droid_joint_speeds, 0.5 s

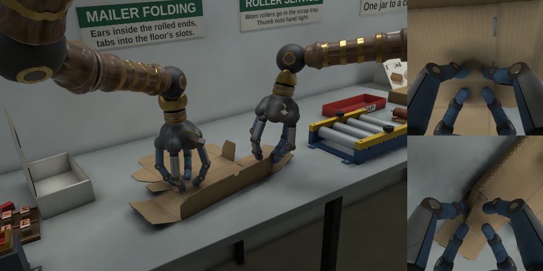R joints 61 48 -102 94 58 -72 28, 616 -194 850, 4 27 -96, 98 16 8, 44, tips 0 -32 179, 32 0 179, 0 31 179, -31 0 179. L joints 26 57 -101 74 61 -72 18, 668 59 821, -3 -2 -100, -79 61 1, 42, tips 0 31 179, 32 1 179, 1 -30 178, -29 1 178. Torso joints 527. Base. Camera -94 362 1283, 83 -41 -38, -47 -88 -8

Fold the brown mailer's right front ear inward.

[-0.23, -0.05, 0.16, -0.18, 0.14, 0.08, -0.05, 0.78, 0.000, 0.000, 0.000, 0.000, 0.000, 0.000, 0.000, 0.000, 0.000, 0.000, 0.000, 0.000, 0.00, 0.00, 0.00, 0.00, 0.00, 0.00, 0.00, 0.75, 0.000, -0.002, 0.000, 0.000, 0.000, 0.000, -0.002, -0.002, 0.000, -0.007, -0.002, 0.000, 0.002, 0.000, 0.000, 0.000]
